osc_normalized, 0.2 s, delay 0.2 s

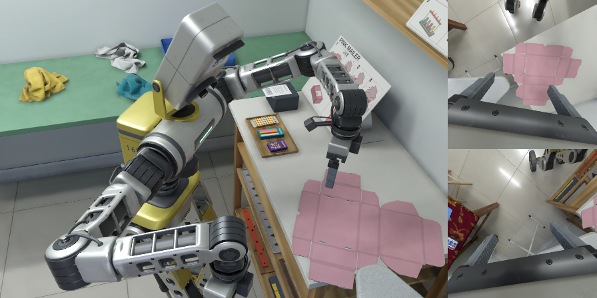R 361 -400 326, 0 0 -100, 0 100 0, 110. L 463 58 342, 0 0 -100, 0 100 0, 110. Base. Camera 541 -810 1121, -32 69 -66, 91 42 0

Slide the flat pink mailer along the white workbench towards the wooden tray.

[0.000, 0.000, 0.000, 0.000, 0.000, 0.000, -1.00, 0.000, 0.000, 0.000, 0.000, 0.000, 0.000, -1.00, 0.037, 0.005, 0.181]
